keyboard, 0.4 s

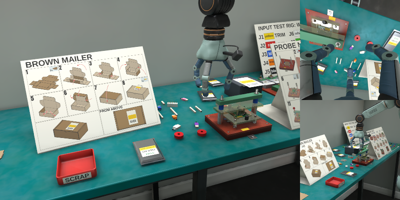R 180 261 697, -1 100 0, -100 -1 -4, 88, tips 0 -52 147, 45 26 147, -45 26 146. Base. Camera 424, -2 39 92, 100 5 0

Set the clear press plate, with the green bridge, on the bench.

> d65 w23 e48
